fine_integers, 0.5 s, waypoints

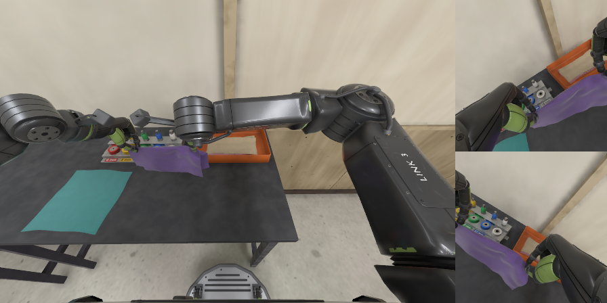R 441 103 1066, 8 15 -99, 100 1 8, 0, tips 15 40 123, 16 55 124, 6 45 63, -10 43 56, -22 42 51. L 441 288 1065, 8 -15 -99, -100 1 -8, 0, tips 16 -39 123, 17 -53 124, 7 -45 63, -10 -43 56, -22 -42 51. Base. Head 0 46. Camera 103 3 1395, 69 0 -72, 0 -100 0
44076,10328,106562,-21620,-21983,-2574,0,1498,4040,12324,1637,5452,12445,646,4462,6287,-989,4253,5594,-2185,4168,5076,44118,28753,106501,21581,-22031,2489,0,1552,-3888,12318,1682,-5344,12358,667,-4520,6262,-1007,-4264,5574,-2198,-4178,5083,0,0,0,-6,8011

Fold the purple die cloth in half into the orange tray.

44079,10325,106562,-21618,-21982,-2574,0,1574,4775,12074,1764,4739,12194,639,4444,6305,-999,4273,5575,-2116,4103,5117,44118,28769,106498,21582,-22029,2490,0,1567,-4495,12123,1772,-4878,12143,664,-4528,6263,-1025,-4283,5561,-2157,-4180,5069,7,0,0,-8,8010
